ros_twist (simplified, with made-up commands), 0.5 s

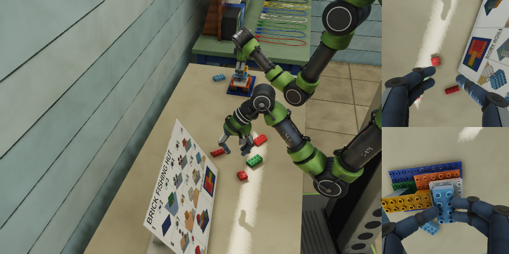R 365 -559 842, 4 2 -100, 32 95 3, 18, tips 0 -18 129, 12 17 130, -12 17 130. L 455 49 919, -1 0 -100, 100 1 -1, 35, tips 0 27 145, 12 -25 147, -12 -25 147. Base. Camera 575 803 1724, 3 -74 -67, -100 -1 -4

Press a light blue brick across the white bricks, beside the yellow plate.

right_twist: {linear: {x: -0.005, y: -0.008, z: -0.003}, angular: {x: 0.00, y: 0.03, z: 0.03}}
right_gripper: {position: 0.003}
right_thumb: {thumb_x: 0.000, thumb_y: 0.000, thumb_z: 0.000}
right_index: {index_x: 0.000, index_y: 0.000, index_z: 0.000}
right_middle: {middle_x: 0.000, middle_y: 0.000, middle_z: 0.000}
left_twist: {linear: {x: 0.000, y: 0.000, z: 0.000}, angular: {x: 0.00, y: 0.00, z: 0.00}}
left_gripper: {position: 0.035}
left_thumb: {thumb_x: 0.000, thumb_y: 0.000, thumb_z: 0.000}
left_index: {index_x: 0.000, index_y: 0.000, index_z: 0.000}
left_middle: {middle_x: 0.000, middle_y: 0.000, middle_z: 0.000}
cmd_vel: {linear: {x: 0.000, y: 0.000}, angular: {z: 0.000}}
